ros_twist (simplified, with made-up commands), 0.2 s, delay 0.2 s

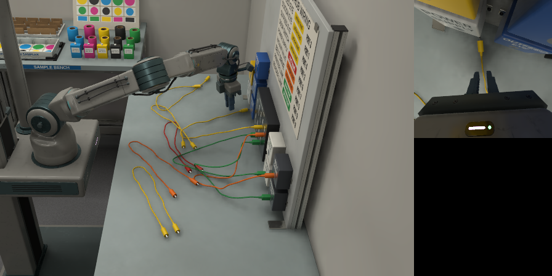R 675 220 45, 13 5 -99, 38 -92 0, 16. Base. Camera 495 -1257 968, 5 81 -59, 100 -3 4

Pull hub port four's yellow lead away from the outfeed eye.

twist: {linear: {x: 0.000, y: 0.000, z: -0.049}, angular: {x: 0.00, y: 0.00, z: 0.00}}
gripper: {position: 0.016}
cmd_vel: {linear: {x: 0.000, y: 0.000}, angular: {z: 0.00}}
